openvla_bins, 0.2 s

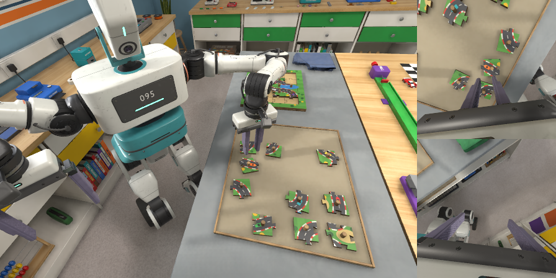R -331 173 476, 8 70 71, -81 46 -37, 128. L 153 35 740, 8 69 72, -95 28 -16, 32. Base. Camera 628, -8 -70 -71

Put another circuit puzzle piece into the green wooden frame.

128 128 128 128 128 128 255 113 157 101 131 156 158 65 128 128 128
